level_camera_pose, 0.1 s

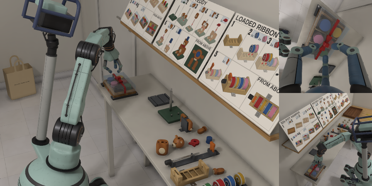R -150 924 1957, 15 97 21, 90 -22 38, 37, tips 0 -27 146, 23 13 146, -23 13 147. Base. Camera 1065, 0 48 87, 100 0 0
R462731739515597521590478538037t500500500i500500500m500500500 B500500500

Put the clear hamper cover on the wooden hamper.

R456730736509595529590480538038t500501500
